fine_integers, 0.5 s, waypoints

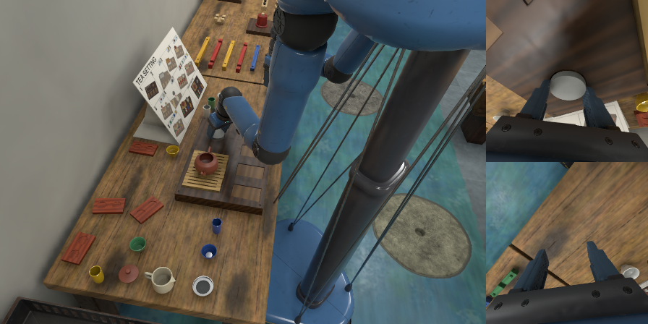R 509 -301 117, 0 0 -100, 0 100 0, 64. L 469 60 60, 33 -5 -94, 16 99 0, 55. Base. Camera -265 762 985, 44 -52 -73, -71 -70 8
50873,-30097,11683,67,-31376,-63,6407,46925,5998,5991,2178,27916,-385,5488,0,0,0

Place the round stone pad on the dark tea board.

50851,-30090,11696,67,-31379,-61,6407,46817,6084,5724,2157,27828,-444,6788,-3,15,-5
